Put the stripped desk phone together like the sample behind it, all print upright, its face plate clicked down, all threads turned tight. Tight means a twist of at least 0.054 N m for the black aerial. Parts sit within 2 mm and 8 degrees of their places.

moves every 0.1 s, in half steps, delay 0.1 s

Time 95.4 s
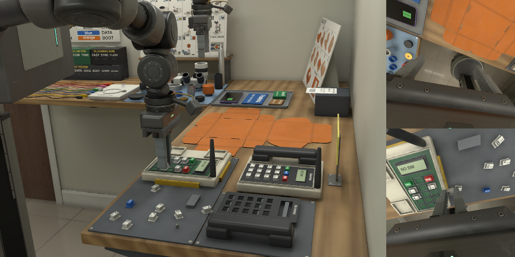C518 R479595475500600499471499404016e459499422 L505555612500600500485500401110e458469649

R508518547
R505522524
R501520506
hold
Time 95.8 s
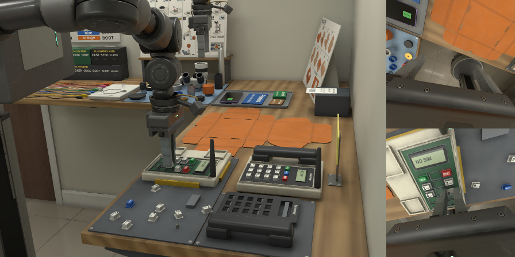C518 R481599484500600499471499404016e464503432 L505555612500600500485500401110e458469649

hold
R500500500
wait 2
R498504500
R498508500500500500505e501500504
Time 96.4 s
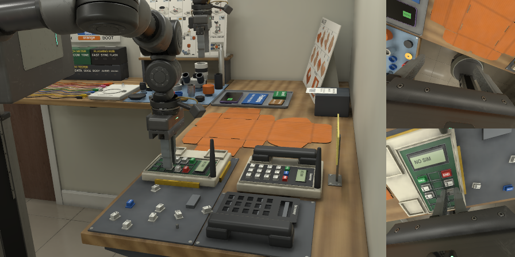C518 R481600484500600500471500404016e464504432 L505555612500600500485500401110e458469649

R500508500
hold
R500500500
hold
